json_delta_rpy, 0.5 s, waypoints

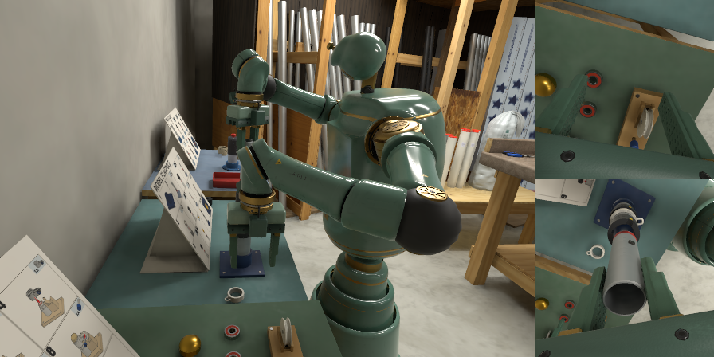R 421 89 359, -1 -1 -100, -74 -67 1, 31. L 401 356 198, 0 2 -100, -100 -9 0, 68. Base. Camera 433 919 575, -8 -94 -33, -100 6 7

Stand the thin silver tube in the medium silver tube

{"right": {"position": {"x": 1.1, "y": 0.3, "z": -23.9}, "rotation": {"roll": 0.3, "pitch": -0.5, "yaw": 0.7}, "grip": 0.19}, "left": {"position": {"x": 0.3, "y": -1.0, "z": 0.3}}, "base": {"forward": 0.1, "left": -0.1, "turn_left": 0.0}}
